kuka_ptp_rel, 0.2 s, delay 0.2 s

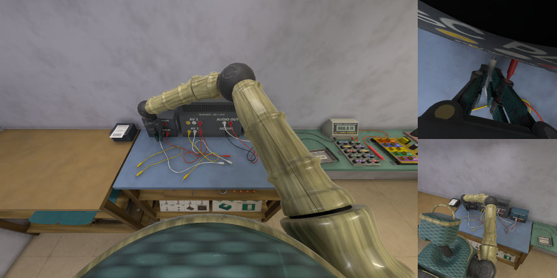R joints 105 -11 57 71 -69 -60 75, 758 312 52, 12 0 -99, 0 -100 0, 11. Torso joints 582. Base. Head 0 46. Camera 131 0 682, 70 0 -72, 0 -100 0

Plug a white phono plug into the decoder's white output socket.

PTP_REL {A1 0.12, A2 0.04, A3 -0.04, A4 0.18, A5 -0.06, A6 0.09, A7 0.13}
GRIP(0.0)
